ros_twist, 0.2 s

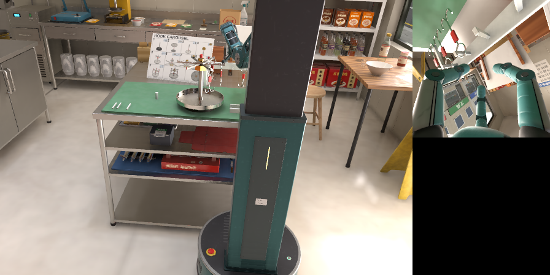R 671 99 1033, 80 -28 -53, 60 29 75, 52, tips 0 -34 152, 30 17 152, -30 17 152. Base. Camera -1245 185 1558, 87 4 -49, 7 -100 4

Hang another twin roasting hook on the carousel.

twist: {linear: {x: 0.000, y: -0.032, z: -0.054}, angular: {x: -1.12, y: 0.79, z: 1.33}}
gripper: {position: 0.052}
thumb: {thumb_x: 0.000, thumb_y: 0.000, thumb_z: 0.000}
index: {index_x: 0.000, index_y: 0.000, index_z: 0.000}
middle: {middle_x: 0.000, middle_y: 0.000, middle_z: 0.000}
cmd_vel: {linear: {x: 0.000, y: 0.000}, angular: {z: 0.00}}
